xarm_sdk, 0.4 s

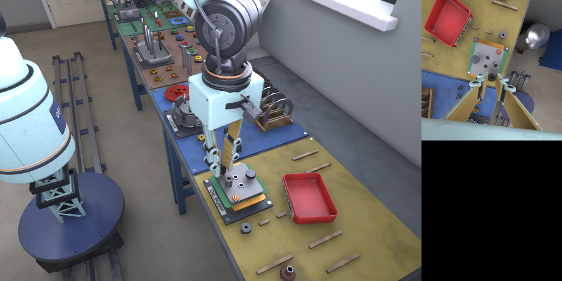R 541 -557 91, 0 1 -100, -99 -13 0, 23. Camera 344 -944 584, 29 66 -69, 92 -40 0
arm.set_servo_cartesian([540.6, -556.7, 90.9, 179.9, 0.9, -82.3])
arm.set_gripper_position(113)

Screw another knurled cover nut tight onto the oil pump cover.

arm.set_servo_cartesian([539.5, -557.5, 90.8, 180.2, 0.4, -121.4])
arm.set_gripper_position(88)
